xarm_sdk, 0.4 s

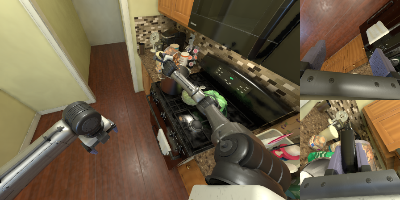R 556 -743 1266, 69 -73 -1, -20 -20 96, 26. L 443 -70 1231, 0 0 -100, 0 -100 0, 94. Base. Head -54 50. Camera 204 -62 1657, 37 -52 -77, -81 -58 0
right.set_servo_cartesian([556.2, -742.9, 1266.1, 90.5, -16.4, 43.3])
right.set_gripper_position(234)
left.set_servo_cartesian([442.9, -70.2, 1231.4, -180.0, 0.1, 0.1])
left.set_gripper_position(850)
base.move(0.0, 0.0, 0.0)
head.move(-54.4, 50.3)

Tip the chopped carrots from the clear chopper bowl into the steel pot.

right.set_servo_cartesian([542.1, -742.7, 1273.3, 76.0, -22.6, 43.1])
right.set_gripper_position(1)
left.set_servo_cartesian([443.2, -70.4, 1231.6, -180.0, 0.0, 0.0])
